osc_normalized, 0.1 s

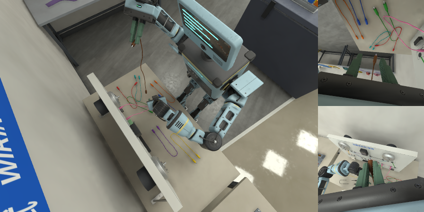R 467 -118 713, 64 37 -68, 50 -87 1, 11. L 449 -52 264, -17 -64 -75, 96 -26 0, 44. Base. Camera 648 297 1133, -21 -31 -93, -81 59 -1

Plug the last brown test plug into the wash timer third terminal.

[-0.012, 0.031, -0.001, 0.000, 0.000, 0.000, 1.00, 0.000, 0.000, 0.000, 0.000, 0.000, 0.000, 0.21, 0.000, 0.000, 0.000]
